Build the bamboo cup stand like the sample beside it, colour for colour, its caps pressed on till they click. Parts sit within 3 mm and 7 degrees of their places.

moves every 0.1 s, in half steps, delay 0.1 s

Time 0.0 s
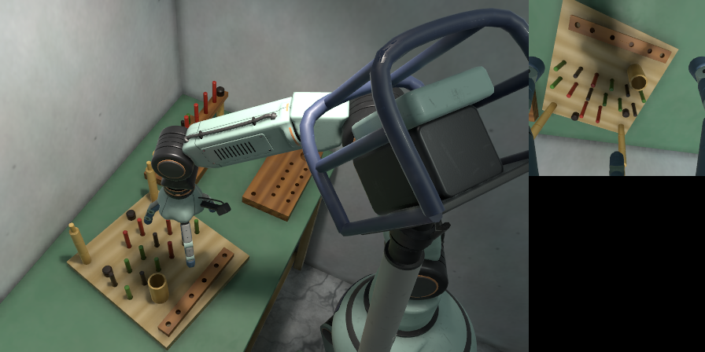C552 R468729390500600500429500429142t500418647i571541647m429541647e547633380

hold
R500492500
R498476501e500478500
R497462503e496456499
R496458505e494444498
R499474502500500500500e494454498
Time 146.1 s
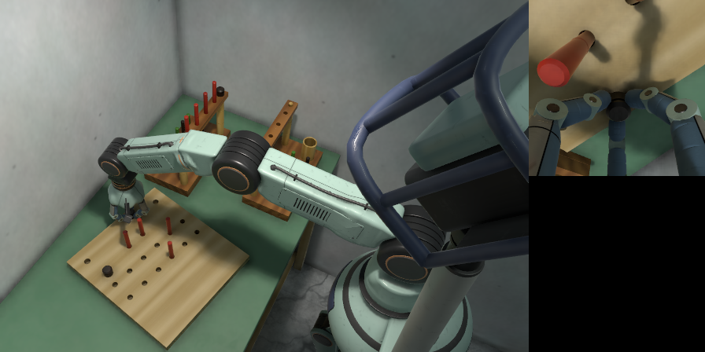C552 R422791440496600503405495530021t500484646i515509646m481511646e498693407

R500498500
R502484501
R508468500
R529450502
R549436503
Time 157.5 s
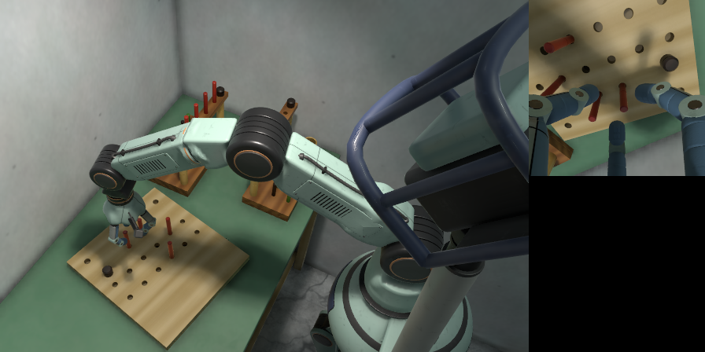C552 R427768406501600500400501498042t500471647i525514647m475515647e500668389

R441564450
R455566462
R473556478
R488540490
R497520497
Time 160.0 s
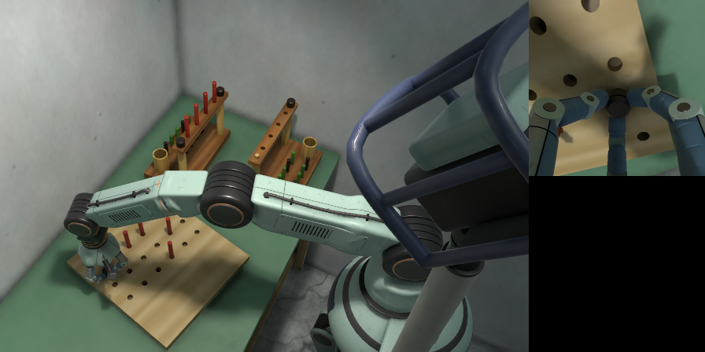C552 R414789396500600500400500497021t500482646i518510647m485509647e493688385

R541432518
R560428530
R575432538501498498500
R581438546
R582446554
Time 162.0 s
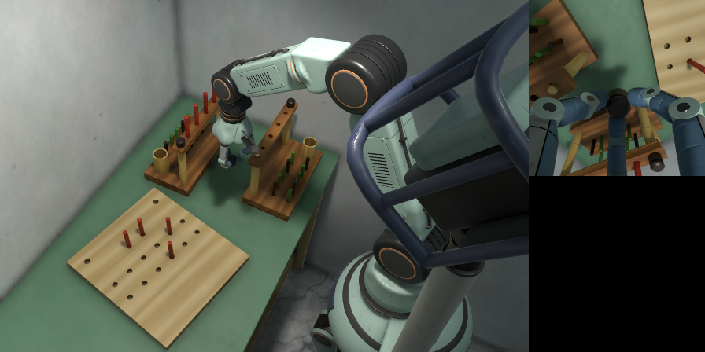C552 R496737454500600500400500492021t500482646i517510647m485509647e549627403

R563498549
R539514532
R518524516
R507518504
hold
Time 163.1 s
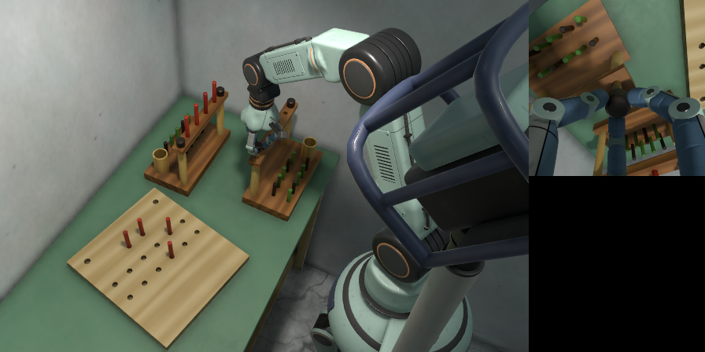C552 R508740463501600500400501492021t500482646i517510647m485509647e551627406

R499512502501500498500
R500512500
R500512500
R500512500
R500512500
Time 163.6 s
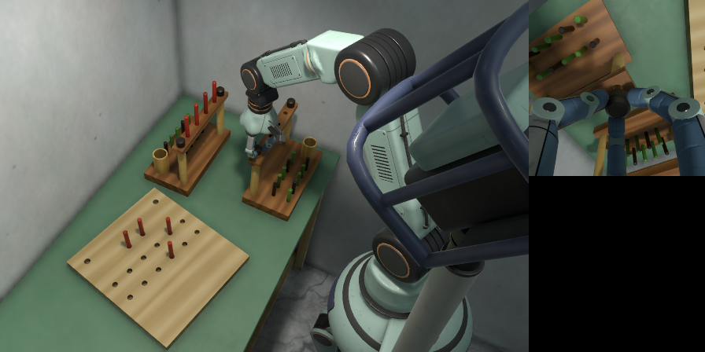C552 R508743463502600500400502492021t500482646i517510647m485508646e550629408

R500510500
R500510500
R500512500
R500512500
R500508500
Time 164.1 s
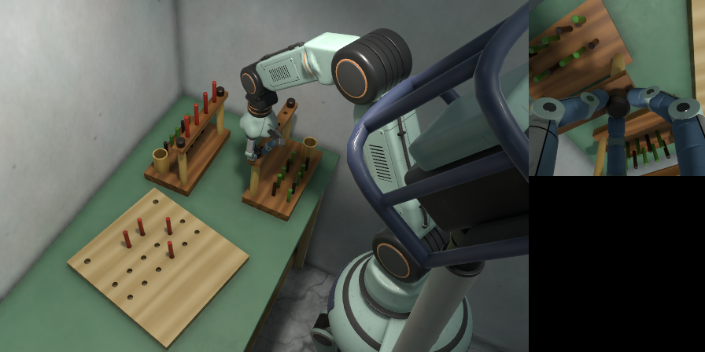C552 R508746463502600500400502492021t500482646i517510647m485508646e548630409

hold
hold
Rt500502499i498498499m503499499
R500500500t500501500i499500500m501500500
Rt500498500i501501500m499501500
R500498500501500498500t500497500i503502500m497501500
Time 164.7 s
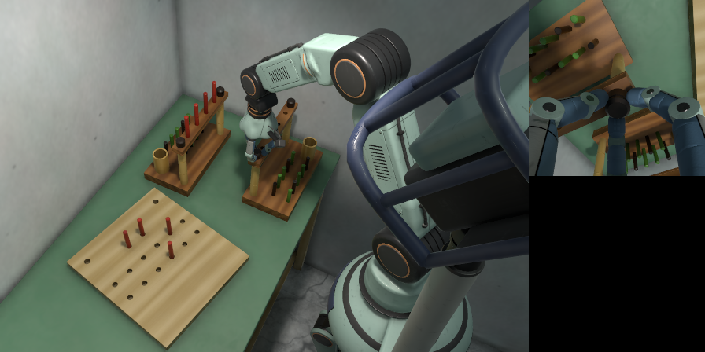C552 R508747463502600500400502492022t500482647i518510647m484509647e548630409

R500488500t500497500
R500478500m498501500
R501476498499500502500i500501500m498501500
R501480498t500499500i499500500
Rm499501500
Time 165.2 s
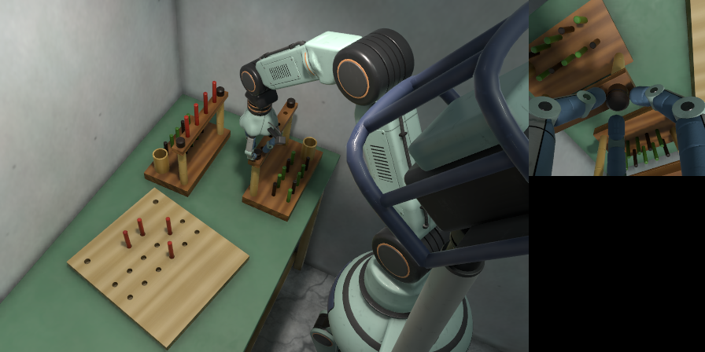C552 R508743463502600500400502492028t500478647i520512647m481510647e550628407

R500498500
hold
hold
R500500500499500502500t500505500i496497500m505498500
R500502500499500504500
Rt500505500i496497500m505497500
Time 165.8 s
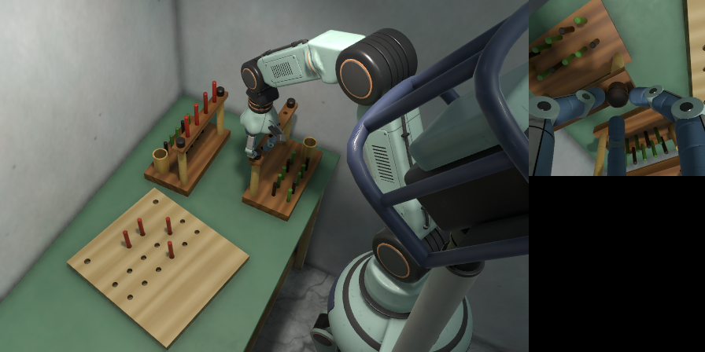C552 R508742463501600500400501492025t500480647i518511647m482510647e550628407

Rt500505500i496497500m505497500
Rt500505500i496498500m505497500
Rt500505500i495498500m505497500
R500502500t500505500i495498500m505497500
Rt500505500i495497500m505497500
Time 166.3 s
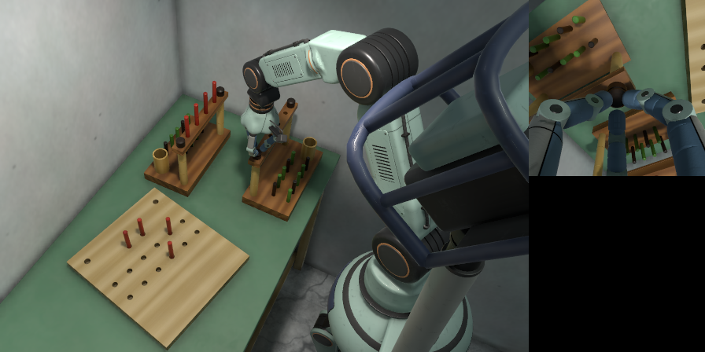C552 R508742463500600500400500492010t500487647i512507647m489506647e550628407

Rt500505500i495497500m505497500
R500502500t500505500i495497500m505497500
R500508500t500505500i495497500
R500516500t500504498i495497497m506497497
R501522498t500506497i493496496m507496496
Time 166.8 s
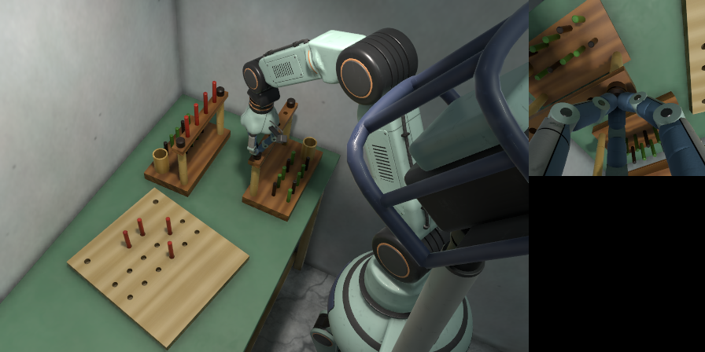C552 R508742463500600500400500492000t500492648i507504648m494504648e550628408

R501528498t500509496i489494494m511494494
Rt500511495i486492492m514492492
hold
R500526500
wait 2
R501510498i488493493
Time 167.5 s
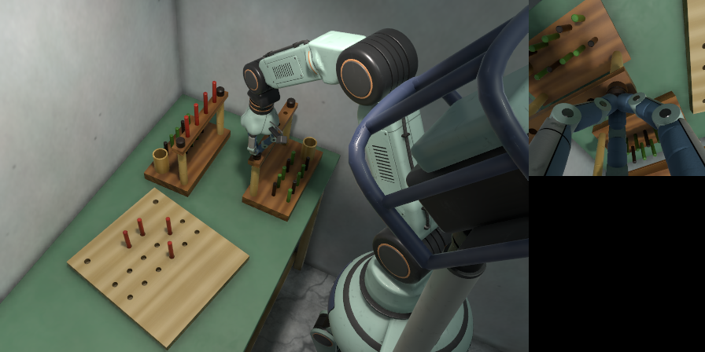C552 R508743463500600501400500492000t500494647i506504647m494504647e550628408

R501496498t500504497i493496495m507495495
R495484496t500493499i504502498m495502498
R488474492t500487499i512507499m488507499
R469478479t500486500i512507500m487507500
R447488466m490506501
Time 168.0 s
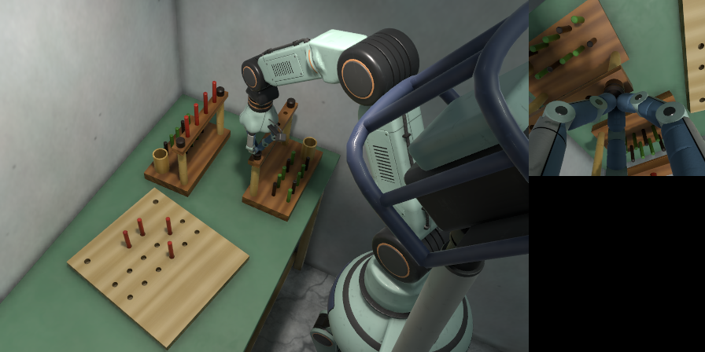C552 R506739461500600500400500492011t500485646i512506645m489506645e550627405

R429506457
R420522450
R417534447500498500500
R419542448
R419546450499496502500
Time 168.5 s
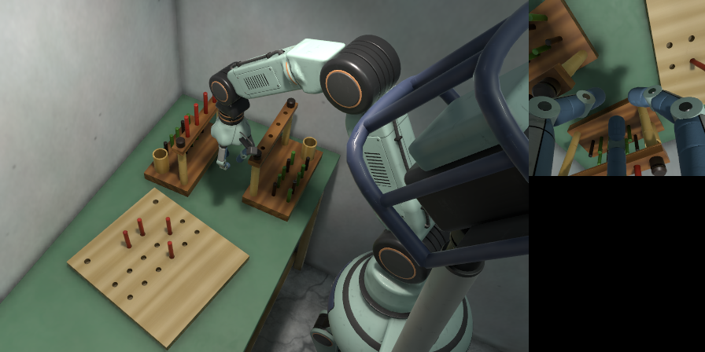C552 R489742450501600500400501491027t500478647i519511646m481511646e542630404

R420546450499496502500
R420546450
R420550452499498502500
R422552453499496502500
R426554454
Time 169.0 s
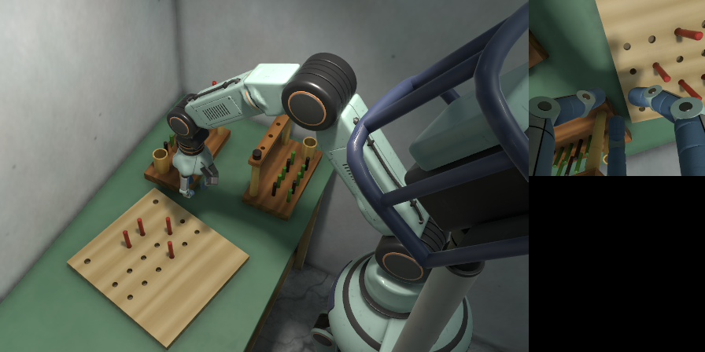C552 R466755437501600500401501489027t500478647i519511646m481511646e526641403

R438558462
R452558470
R472548482
R488534492
R496518499
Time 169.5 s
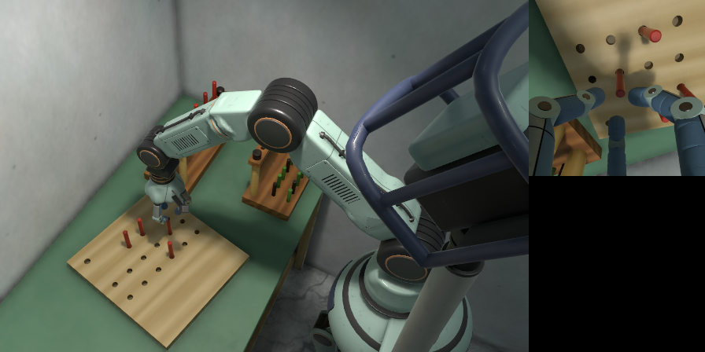C552 R451771427500600500401500487027t500478647i519511646m481511646e513654401

R500506500
hold
hold
R499516502t500505500i496498500m504498500
R499530502
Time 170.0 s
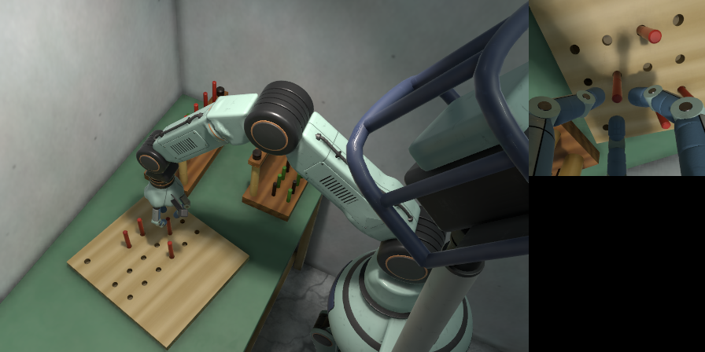C552 R451772427500600500401500487027t500478647i519511646m481511646e512655402

R499532502t500505500i496498500m504498500
R500522500t500505500i496498500m504498500
R500512500t500505500i496498500m504498500
R500504500t500505500i496498500m504498500
Rt500505500i496497500m504497500
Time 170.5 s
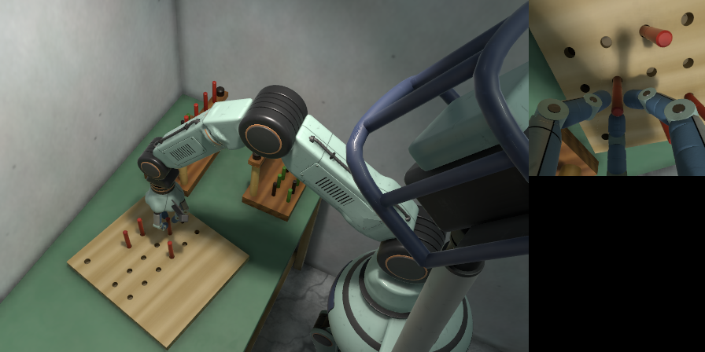C552 R451778428500600500401500487014t500486647i514508647m486508647e510658403

Rt500505500i496497500m504497500
Rt500501499i499499499m501499499
Rt500507496i491495495m509495495
Rt500512492i484491489m516491489
R500498500t500516490i480489486m520489486
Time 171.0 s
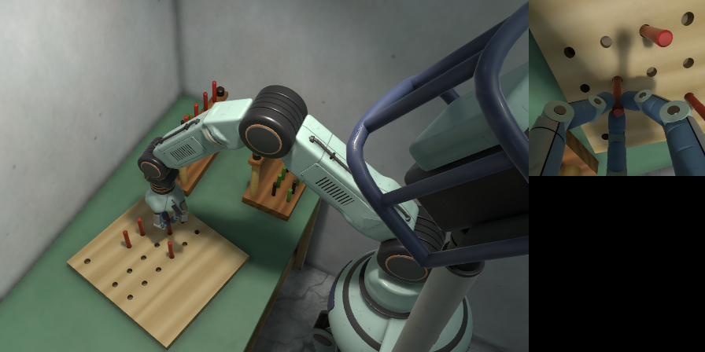C552 R451778428500600500401500487007t500490646i510506646m489506646e510658403

R500486500t500515491i481489487
R502470501t500514492
R507454506
R516440517
R535434537
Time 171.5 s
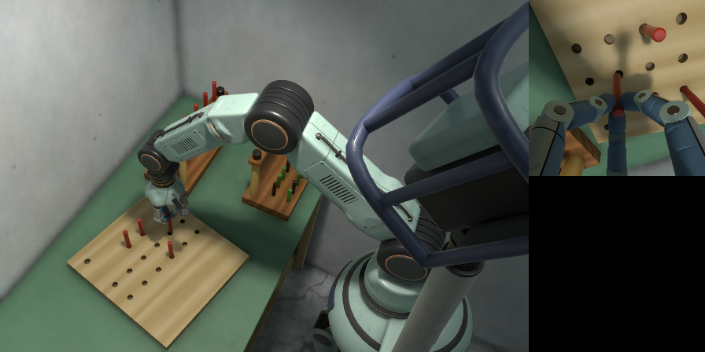C552 R452771428500600500401500487006t500490646i510506646m490506646e513654402

R555434555
R564442566
R568448569
R569450572
R569452573
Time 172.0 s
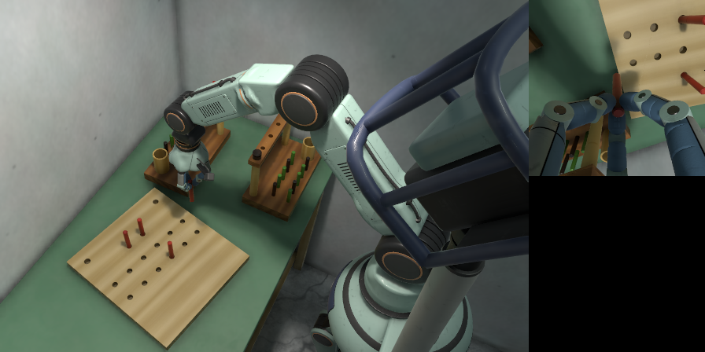C552 R469753446499600500401499487006t500490646i510506646m490506646e529641407

R569454573
R568454575
R567454573
R566456575
R568456575
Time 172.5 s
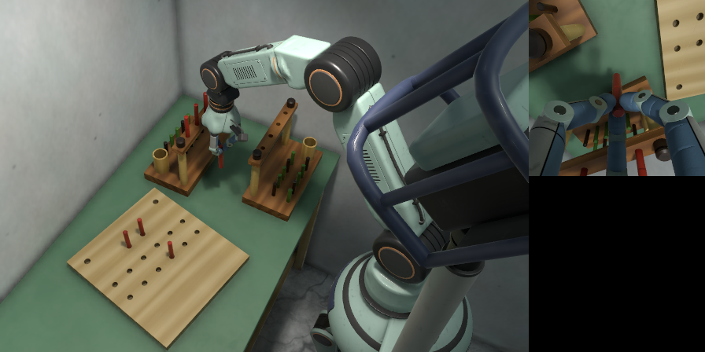C552 R488741466499600500401499487006t500490646i510506646m490506646e540635412

R570454576
R571454574
R569456573
R571460574
R574464575
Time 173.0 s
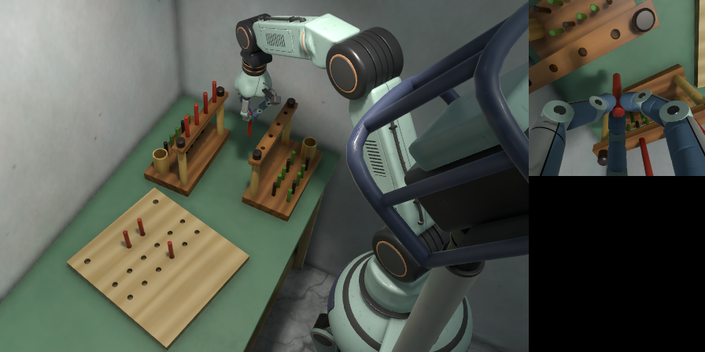C552 R505730485499600500401499487006t500490646i510506646m490506646e548634417

R579470572
R580478570
R574494562
R562510551
R539522530
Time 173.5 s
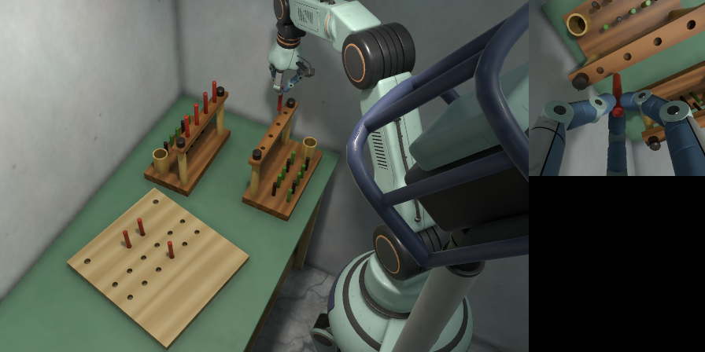C552 R526724503499600500401499487006t500490646i510506646m490506646e556636425

R519526514
R505518504
hold
hold
R498500499
R498502499
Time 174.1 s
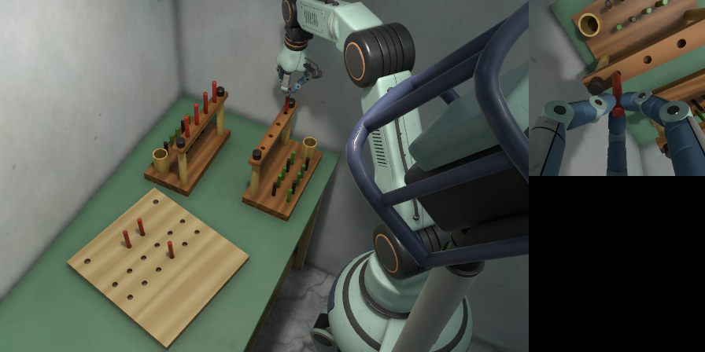C552 R529728506500600500401500487006t500490646i510506646m490506646e557638429

R498506499
R498508499
R500510500
R500512500
R500512500
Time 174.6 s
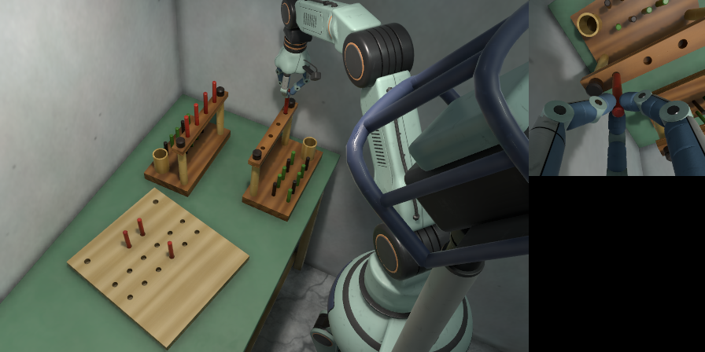C552 R529731506500600500401500487006t500490646i510506646m490506646e557639429

R500512500
R502512501
R502510501499500502500
R502510501
R502510501t500513493i480490487
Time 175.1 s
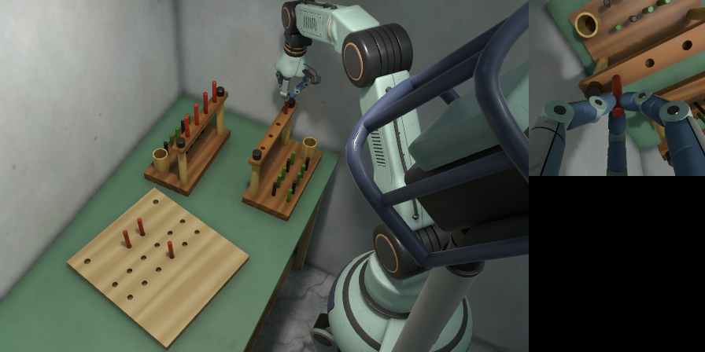C552 R529734506499600500401499487006t500490646i510506646m490506646e557640430

hold
R500504500
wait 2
R500502500t500509495i487493492m513493492
Rt500502499i497498498m503498498
Rt500498500i501501500m499501500
R500498500t500496500i503502500m497502500
R499486502t500493500i506503500m495503500
R496472499t500490500i508505500m492505500
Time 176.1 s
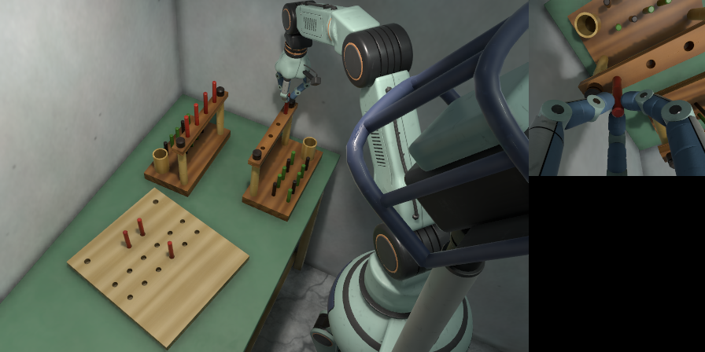C552 R530734506499600500401499487012t500487646i512507646m488507646e557640430

R487460486i506503501m494503501
R471458469
R450474448t500499501
R436496434
R425512427498496499500
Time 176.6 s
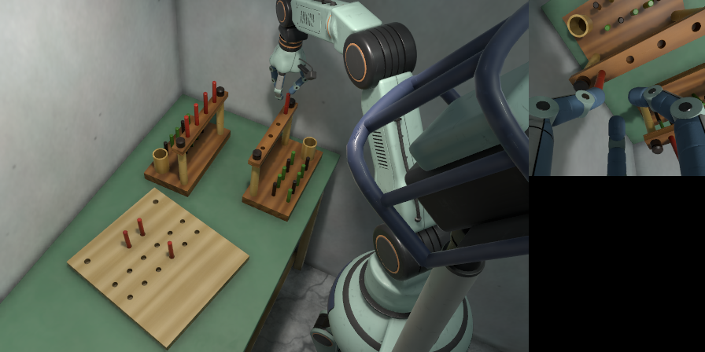C552 R523726500499600500401499487028t500478646i519511647m481511647e555635424

R423522428498492501500
R421530428499490502500
R423532428500488500500
R423532428500486500500
R421534428500482500500
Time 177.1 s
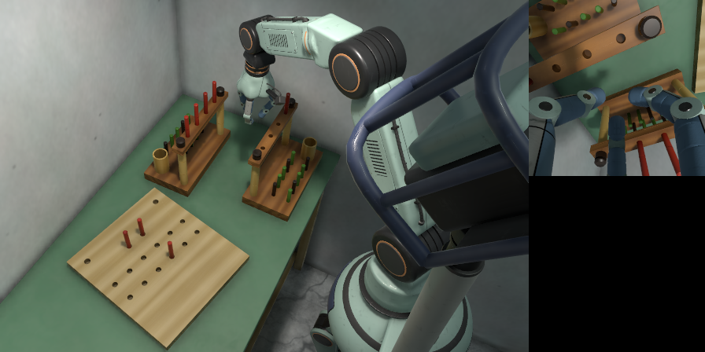C552 R500733478500600500402500479027t500478647i519511647m481511647e546633414

R422534430500480500500
R424534431500482500500
R425534429499482502500
R423534428499480502500
R420534432500480500500
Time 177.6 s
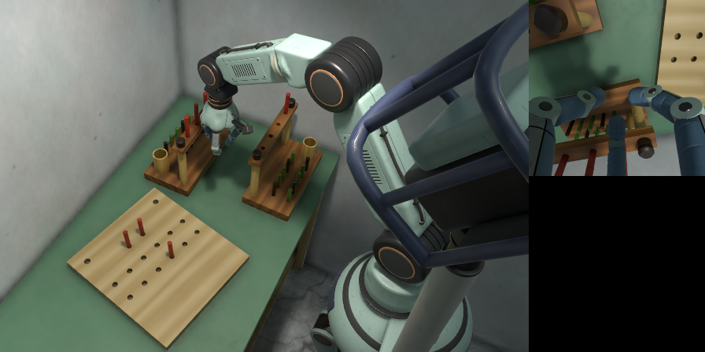C552 R479742459500600500407500462027t500478647i519511647m481511647e535637409

R418536437500480500500
R415538441500482500500
R415540441499484502500
R414542443499486502500
R416544445499488502500
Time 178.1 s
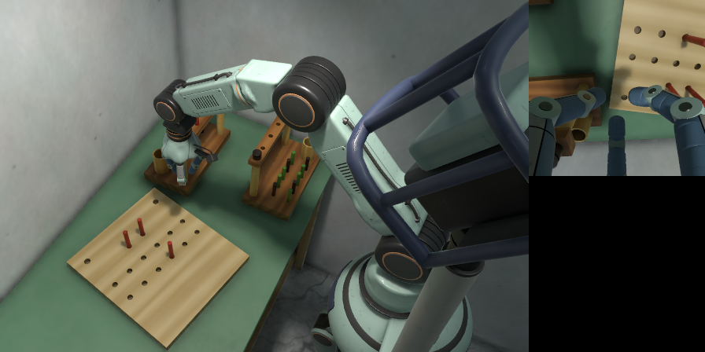C552 R459751443500600501414501448027t500478647i519511647m481511647e523645406

R415546447500492500500
R419550448500496500500
R430554455499498502500
R442556463
R465548478
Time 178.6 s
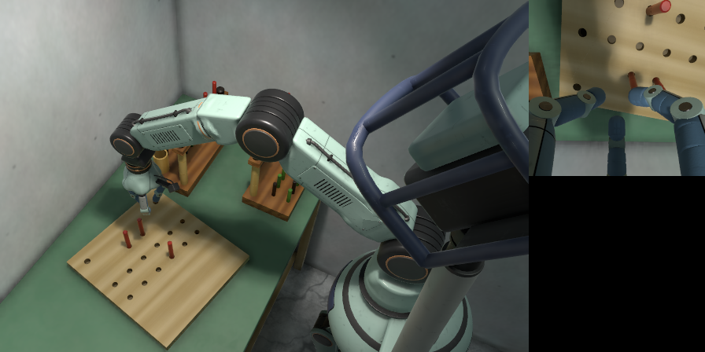C552 R435766428501600500418501442027t500478647i519511647m481511647e506665401

R486536490
R496520499
hold
hold
hold
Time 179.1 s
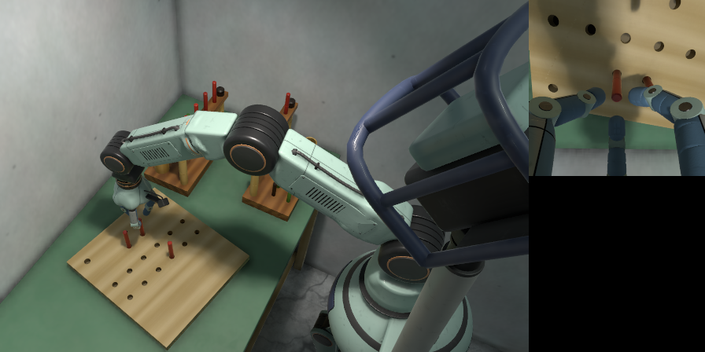C552 R432772426500600500418500442027t500478647i519511647m481511647e504668401

hold
R502516501t500506500i495497500m505497500
R502530499
R501530498t500506500i495497500
R500522500t500506500i495497500m505497500
R500512500t500506500i495497500m505497500
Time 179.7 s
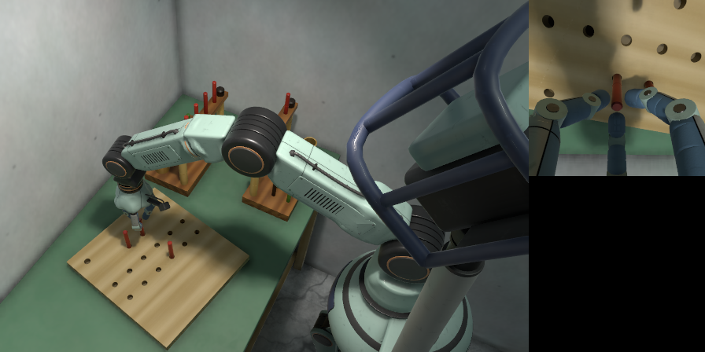C552 R432777426500600500418500442016t500485647i514508647m486508647e502671401

Rt500506500i495497500m505497500
R500500500t500506500i495497500m505497500
Rt500504498i494497497m506497497
Rt500510494i487492491m513492491
Rt500515490i480488485m520488485
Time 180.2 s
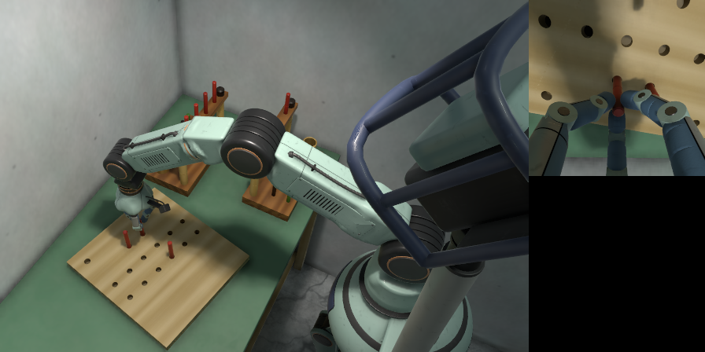C552 R432778426500600500418500442008t500489648i511506648m489506648e502671401

Rt500516490i479488485m521488485
R500496500i480489486m520489486
R500484500
R502470501
R510454507
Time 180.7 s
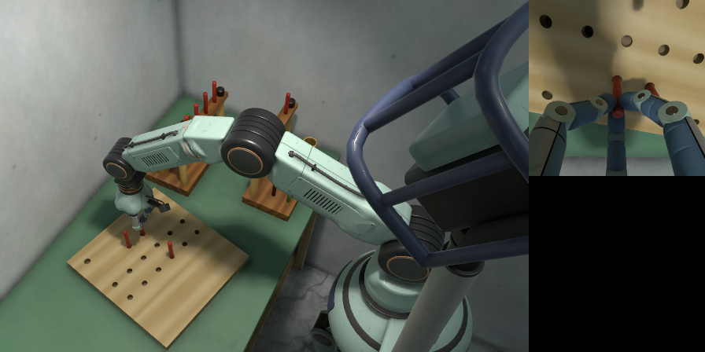C552 R432777426500600500418500442006t500491646i510506646m490505646e503671401

R522440517
R543432531
R566434546
R578442555498502499500
R581448558499504498500
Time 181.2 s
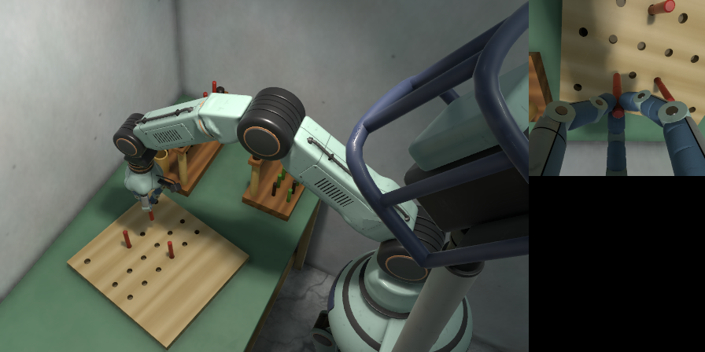C552 R443760434499600500418500443006t500491646i510506646m490505646e514653404

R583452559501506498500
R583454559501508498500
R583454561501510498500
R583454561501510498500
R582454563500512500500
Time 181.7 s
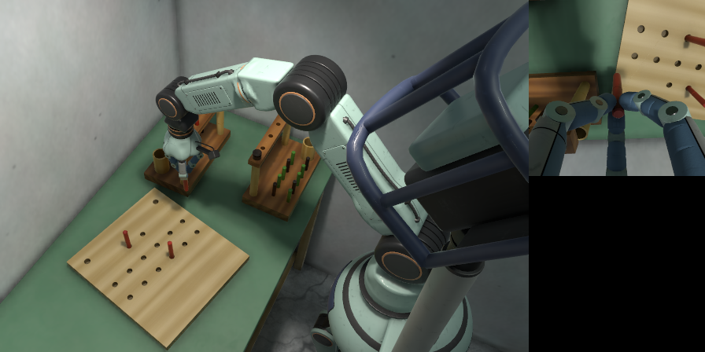C552 R466747450500600500414500449006t500491646i510506646m490505646e530640408

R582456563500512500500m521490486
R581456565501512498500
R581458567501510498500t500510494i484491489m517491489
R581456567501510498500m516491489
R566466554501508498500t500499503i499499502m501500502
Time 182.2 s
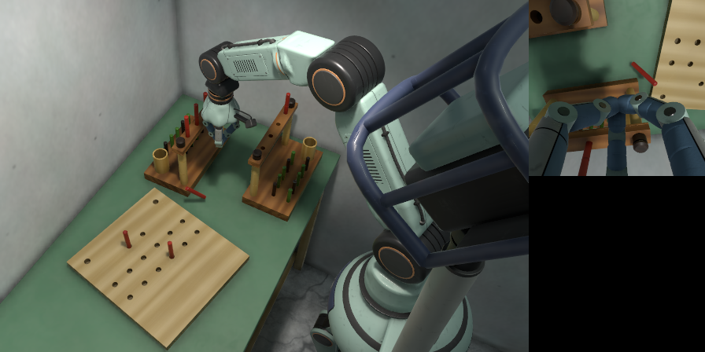C552 R486736466499600500410500457000t500495643i506504644m493504644e541634411

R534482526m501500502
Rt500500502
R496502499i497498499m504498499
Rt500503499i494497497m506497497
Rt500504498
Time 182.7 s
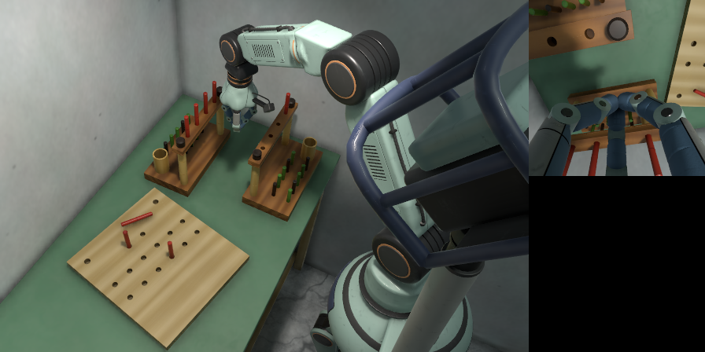C552 R495732473500600500408500460001t500494647i508504648m492504648e545633412

Ri494497497m506497497
R491504495500502500500t500501499i496498498m503498498
R480512488500504500500t500493500i503502499m497502499
R468520481499514502500t500487500i509505499m491506499
R461526475497526503500t500486500i511506499m490506499
